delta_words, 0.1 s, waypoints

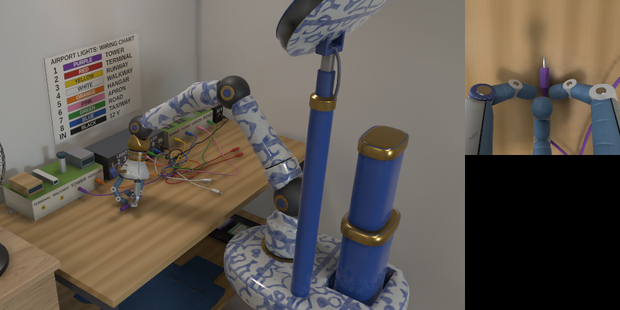R -288 954 1461, -13 95 -29, -41 21 89, 21, tips 0 -17 133, 15 9 133, 18 -11 95. Base. Camera 960, 2 46 89, 100 -4 0

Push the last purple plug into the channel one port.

R down 2 tipaway 0 close 1t500499501i501500500m500500500 B500500500
